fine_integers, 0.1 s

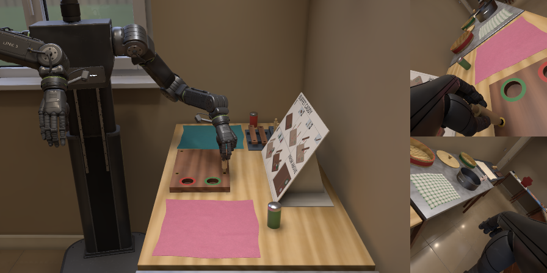R 571 13 328, 0 0 -100, 100 0 0, 81, tips 13 -10 103, 18 89 104, 3 90 105, -11 90 102, -24 88 86. L 298 499 88, 7 1 -100, -99 -16 -7, 12, tips 13 -27 104, 20 -51 105, 5 -51 105, -9 -35 47, -18 -35 43. Base. Camera 1558 217 700, -91 15 -38, 18 98 -2
57051,1329,32792,22212,22216,-53,8060,1253,-1035,10329,1775,8898,10427,330,8962,10528,-1055,8990,10218,-2366,8784,8576,29765,49903,8821,-23513,20043,-665,1166,1279,-2669,10413,1965,-5065,10524,545,-5126,10485,-886,-3547,4708,-1846,-3499,4290,0,0,0

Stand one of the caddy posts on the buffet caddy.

57050,1337,32798,22211,22220,-36,8060,1252,-1034,10329,1776,8898,10428,329,8961,10528,-1056,8989,10218,-2367,8783,8577,29742,49883,8469,-23514,20046,-663,0,1465,-3569,10211,1873,-4551,10360,540,-4789,10358,-904,-3548,4694,-1811,-3500,4280,-2,-1,-3
